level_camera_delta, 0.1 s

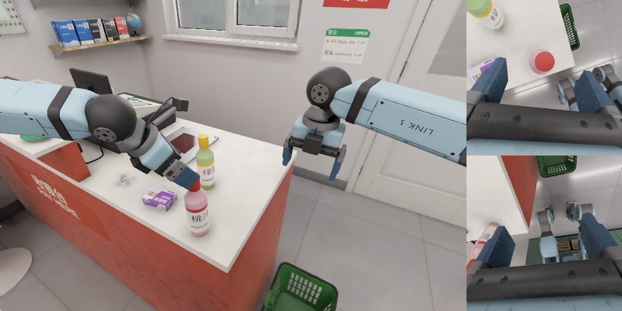R 174 306 405, 0 100 0, 87 0 -50, 94. L -117 301 390, 48 82 31, 54 0 -84, 94. Camera 537, 0 57 82, 100 0 0

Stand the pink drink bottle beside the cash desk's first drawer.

R500500500 L502503501
